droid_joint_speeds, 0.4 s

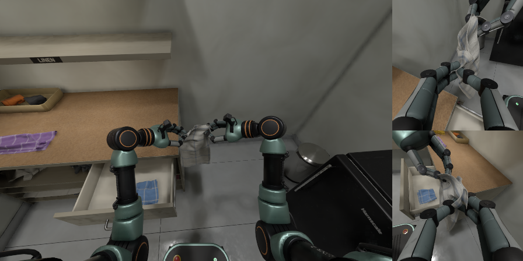R joints 14 -2 117 51 -93 31, 523 -46 1022, 37 79 -49, 93 -28 24, 0, tips 0 -4 146, 12 6 148, -12 4 147. L joints 8 -9 124 35 -91 30, 522 55 1005, 52 -67 -53, -85 -44 -28, 0, tips 0 7 146, 12 -3 147, -12 -5 148. Torso joints 705. Base. Head 0 48. Camera 132 0 1465, 67 0 -74, 0 -100 0

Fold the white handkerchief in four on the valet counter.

[0.03, 0.01, 0.02, -0.02, -0.04, 0.03, 1.00, 0.000, 0.000, 0.000, 0.000, 0.000, 0.000, 0.000, 0.000, 0.000, -0.01, -0.03, 0.03, -0.02, 0.00, 0.01, 1.00, 0.000, 0.000, 0.000, 0.000, 0.000, 0.000, 0.000, 0.000, 0.000, 0.000, 0.000, 0.000, 0.000, 0.00, 0.00]
